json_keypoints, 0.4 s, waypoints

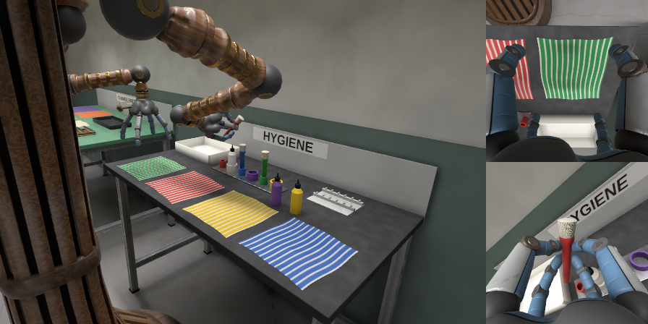R 705 164 223, 95 -4 -30, -30 -16 -94, 27, tips 0 -24 178, 23 2 177, 2 22 178, -23 -1 177. L 420 451 169, 0 0 -100, -71 71 0, 195, tips 0 110 179, 110 0 179, 0 -110 179, -110 0 179. Base. Camera -211 -836 529, 67 67 -33, 71 -70 2
{"right": {"points": [590.4, 168.5, 258.3, 711.8, 167.9, 244.4, 697.9, 160.7, 200.6], "thumb": [0.0, -24.4, 177.7], "index": [22.5, 1.7, 177.4], "middle": [2.2, 21.7, 178.0], "ring": [-23.4, -1.4, 177.2]}, "left": {"points": [420.5, 451.2, 288.6, 344.4, 527.6, 168.7, 496.3, 374.9, 168.5], "thumb": [0.0, 109.7, 178.8], "index": [109.8, 0.0, 178.8], "middle": [0.0, -109.8, 178.8], "ring": [-109.8, 0.0, 178.8]}, "base": [0.0, 0.0, 0.000]}

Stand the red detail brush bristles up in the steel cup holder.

{"right": {"points": [578.6, 227.1, 191.3, 699.5, 229.7, 193.6, 696.4, 212.1, 168.0], "thumb": [1.0, -12.4, 171.6], "index": [9.5, -9.3, 170.4], "middle": [-8.7, 7.6, 170.0], "ring": [-10.4, 9.4, 170.2]}, "left": {"points": [420.5, 451.2, 288.5, 344.4, 527.6, 168.6, 496.3, 374.9, 168.5]}, "base": [-0.1, -0.1, 0.000]}
